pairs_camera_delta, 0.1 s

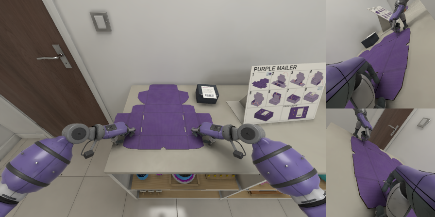R 177 150 580, -19 58 79, -80 -56 22, 20, tips 14 22 107, 17 70 107, 6 44 74, -10 40 66. L -175 149 580, 19 58 79, -80 56 -22, 20, tips 14 -22 107, 17 -70 108, 6 -43 74, -10 -40 66. Base. Head 0 46. Camera 523, 0 -70 -72

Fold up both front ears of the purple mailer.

R: position x=-5 y=+11 z=-11 rotation rx=+0.0 ry=-0.3 rz=+0.5 grip=-2 thumb thumb_x=+3 thumb_y=+2 thumb_z=+0 index index_x=+0 index_y=+0 index_z=+0 middle middle_x=+0 middle_y=+0 middle_z=+0 ring ring_x=+0 ring_y=+0 ring_z=+1 | L: position x=+5 y=+12 z=-12 rotation rx=+0.0 ry=+0.3 rz=-0.5 grip=-2 thumb thumb_x=+4 thumb_y=-2 thumb_z=-1 index index_x=+0 index_y=-1 index_z=+1 middle middle_x=+0 middle_y=+0 middle_z=+0 ring ring_x=+0 ring_y=+0 ring_z=+1 | base forward=+0 left=+0 turn_left=+0.0 | head pan=-0.1 tilt=+0.0
